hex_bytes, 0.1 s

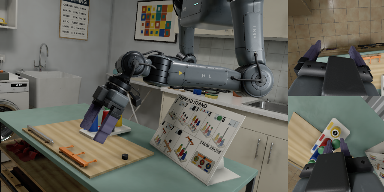R -105 304 1335, -3 96 29, 99 0 10, 28. L -114 229 635, -41 88 -25, -54 0 84, 94. Base. Camera 1280, 2 19 98, 99 -10 0

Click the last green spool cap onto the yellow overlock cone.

87080380C7F1808834FEC800800800800800800000800800800
